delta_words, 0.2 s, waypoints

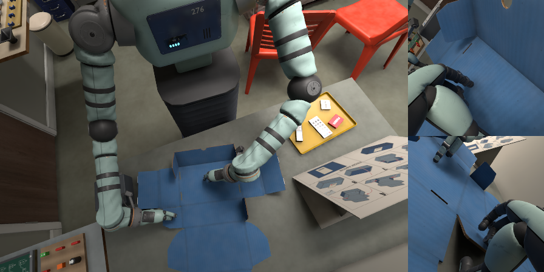R -222 790 -3, 29 96 -2, 96 -29 -6, 28, tips 13 11 90, 13 67 91, 5 37 62. L -36 793 134, 0 100 0, 99 0 12, 63, tips 13 12 102, 13 -90 103, 5 -37 62. Base. Camera 803, -10 93 37, 99 11 0

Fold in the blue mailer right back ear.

R right 12 up 1 tipaway 0 open 1t500500500i500500500m501500500 L right 3 down 15 away 3 tipaway 0 close 15t503493501i502516504m500500500 B500500500
